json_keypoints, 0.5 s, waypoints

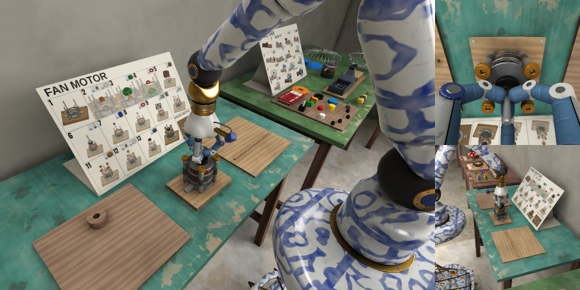R 461 138 101, 0 0 -100, 34 94 0, 5, tips 0 -11 129, 9 5 129, -8 5 129. Base. Camera 65 449 542, 58 -54 -62, -63 -77 8
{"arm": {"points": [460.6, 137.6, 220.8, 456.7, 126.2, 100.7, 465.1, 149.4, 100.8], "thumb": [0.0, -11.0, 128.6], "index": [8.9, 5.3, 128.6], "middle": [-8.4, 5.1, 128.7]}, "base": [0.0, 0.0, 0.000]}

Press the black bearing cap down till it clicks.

{"arm": {"points": [461.9, 137.4, 276.9, 455.0, 124.1, 156.8, 465.1, 152.6, 156.9], "thumb": [0.0, -13.5, 128.9], "index": [11.5, 6.7, 128.9], "middle": [-10.8, 6.2, 128.8]}, "base": [-0.2, 0.0, 0.001]}
